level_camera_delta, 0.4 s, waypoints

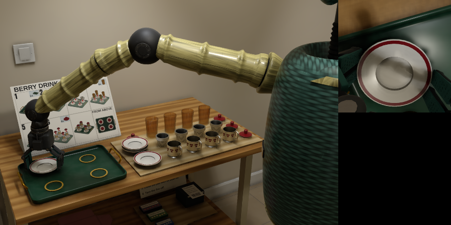R -476 783 1307, -1 100 0, 100 1 -3, 109. Base. Camera 809, 0 39 92, 100 0 0

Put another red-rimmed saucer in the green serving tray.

R500494500500500500503 B500500500
